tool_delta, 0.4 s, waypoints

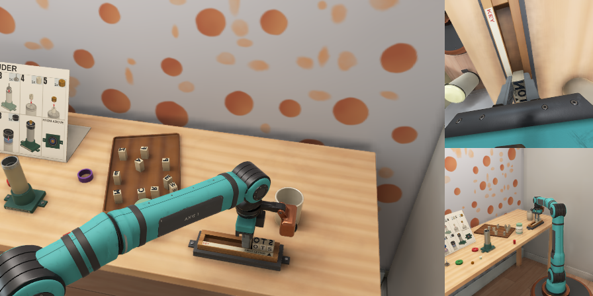R 59 1050 834, 0 100 0, 22 0 98, 22. Camera 1118, -1 65 76, 100 1 0

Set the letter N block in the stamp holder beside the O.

R496500508500500500478
